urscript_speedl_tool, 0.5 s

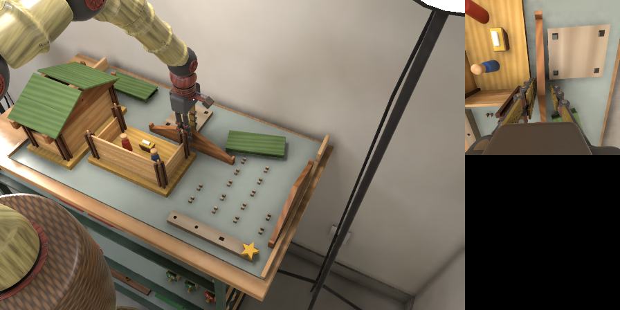R -136 946 875, -1 100 0, 47 1 88, 32. Base. Camera 1025, 0 77 63, 100 0 0

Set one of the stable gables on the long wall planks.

speedl(in_tool([0.001, -0.002, 0.006, -0.01, 0.00, 0.00]), a=5)
rq_move(193)
set_base([0.000, 0.000, 0.000])
